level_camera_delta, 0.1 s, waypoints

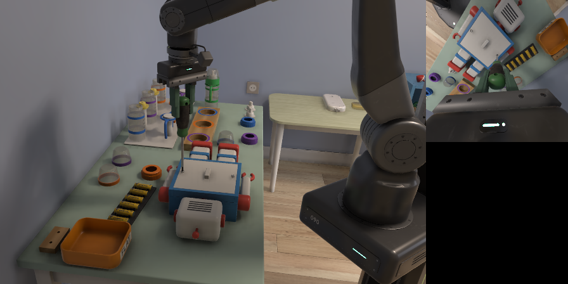R -59 333 832, 0 100 0, -74 1 -67, 31. Base. Camera 585, 2 45 89, 100 -4 0

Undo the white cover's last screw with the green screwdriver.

R500504499500391500490 B500500500
